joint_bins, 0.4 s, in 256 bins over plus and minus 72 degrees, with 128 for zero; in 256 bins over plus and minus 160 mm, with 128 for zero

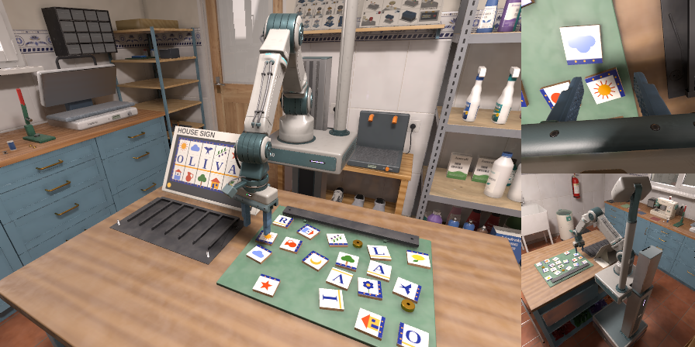R joints -14 46 -5 95 5 39 16, 601 102 73, 1 0 -100, -16 -99 0, 58. Torso joints 603. Base. Camera 1148 423 531, -79 -44 -43, -47 88 -3

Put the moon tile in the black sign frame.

108 134 126 115 131 135 152 133 128 128 128 128
